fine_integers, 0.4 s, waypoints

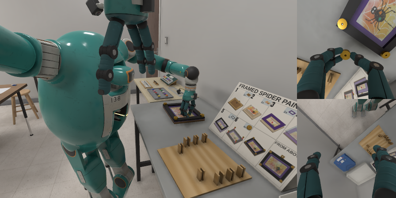R 370 -286 1195, 0 0 -100, 0 100 0, 126, tips 0 -75 146, 12 74 147, -12 74 147. L 377 303 842, -1 -1 -100, 40 91 -1, 16, tips 0 17 145, 12 -16 146, -12 -17 146. Base. Camera 529 -545 1264, -39 84 -37, 91 42 -1
37003,-28637,119493,-11,-31382,-34,12610,0,-7492,14557,1151,7366,14673,-1151,7366,14673,37718,30331,84201,-6473,-30699,122,1600,0,1658,14451,1151,-1648,14611,-1152,-1658,14604,0,0,0

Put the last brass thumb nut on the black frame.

36968,-28659,119398,-11,-31382,-15,12610,0,-7487,14560,1152,7360,14675,-1151,7360,14675,35366,42475,84201,2941,-31260,63,132,0,189,13832,1151,-371,14129,-1151,-482,14183,-25,-11,0
